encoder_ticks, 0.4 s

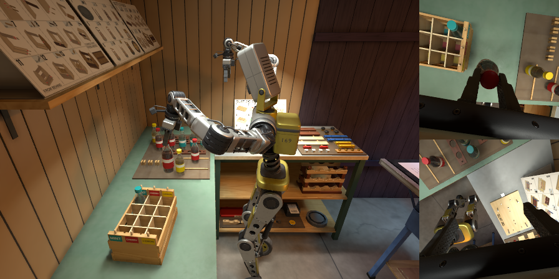R joints 6 138 21 89 -38 111 -164, 302 -356 510, 0 0 -100, 0 -100 0, 110. L joints 128 57 -105 102 -79 91 50, 466 280 352, 29 3 -96, 10 -99 0, 28. Torso joints 471. Base. Camera 60 1130 826, 21 -87 -45, -97 -23 0
2118,3620,2287,3059,1611,3307,178,110,3503,2691,855,3208,1144,3087,2611,28,471,0,0,2048

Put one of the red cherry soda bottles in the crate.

2120,3619,2286,3060,1610,3307,178,110,3498,2750,829,3086,1079,3115,2578,0,471,0,0,2048
